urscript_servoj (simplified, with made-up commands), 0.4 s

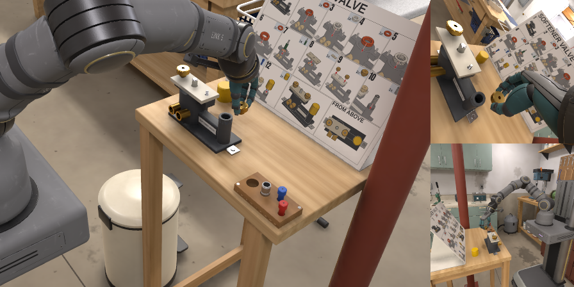R joints 63 48 66 105 -51 26 2, 547 -37 99, 0 -1 -100, 93 36 0, 21, tips 13 22 104, 20 56 106, 6 56 105. Torso joints 524. Base. Camera -52 -610 644, 54 57 -62, 77 -64 7
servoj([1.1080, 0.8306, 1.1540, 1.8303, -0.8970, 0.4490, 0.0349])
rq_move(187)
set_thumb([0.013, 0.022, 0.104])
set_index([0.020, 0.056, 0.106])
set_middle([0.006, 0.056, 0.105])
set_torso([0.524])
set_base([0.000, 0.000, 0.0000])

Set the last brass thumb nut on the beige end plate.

servoj([1.1030, 0.9189, 1.3522, 1.8336, -0.8197, 0.6112, -0.2216])
rq_move(234)
set_thumb([0.014, 0.032, 0.102])
set_index([0.019, 0.050, 0.104])
set_middle([0.006, 0.053, 0.104])
set_base([0.000, 0.000, -0.0002])
